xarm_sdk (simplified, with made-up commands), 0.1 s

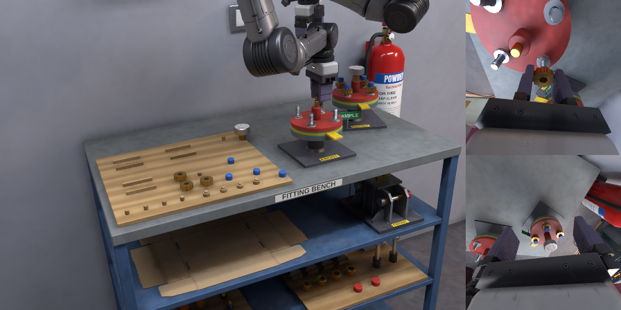R 417 -243 292, 10 -13 -99, 43 -89 16, 94. L 176 -120 161, 0 0 -100, 100 -8 0, 32. Base. Camera -942 685 609, 83 -37 -42, -44 -90 -6
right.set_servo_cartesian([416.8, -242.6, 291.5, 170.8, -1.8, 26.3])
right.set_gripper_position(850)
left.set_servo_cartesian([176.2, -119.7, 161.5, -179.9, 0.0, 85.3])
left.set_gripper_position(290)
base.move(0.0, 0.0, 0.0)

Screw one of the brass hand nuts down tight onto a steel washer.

right.set_servo_cartesian([416.8, -242.7, 291.6, 170.8, -1.8, 26.3])
left.set_servo_cartesian([176.2, -119.7, 156.4, -179.9, 0.0, 85.3])
left.set_gripper_position(180)
base.move(0.0, -0.1, 0.0)
